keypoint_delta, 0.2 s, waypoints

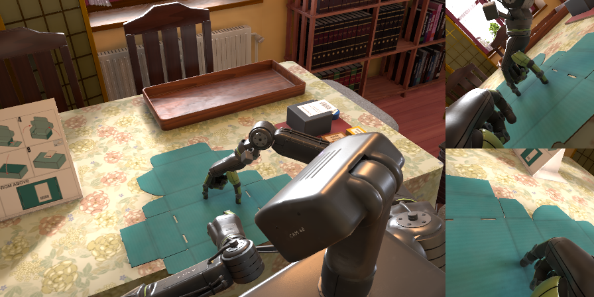R -39 775 841, -7 97 -25, -96 0 26, 56, tips 15 -2 125, 16 94 126, 6 44 74, -10 41 66, -21 39 60. L -17 748 653, -12 92 37, 19 39 -90, 28, tips 16 -17 107, 16 -78 108, 6 -44 74, -10 -40 66, -21 -39 59. Base. Camera 1544, -3 58 81, 100 5 0

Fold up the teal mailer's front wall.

R499512500512498496503503499t499500500i499503500m500500499r500500500l500500500 L502548500502503495500499503t500499500i500500500m500501499r500501499l501501500 B501500500
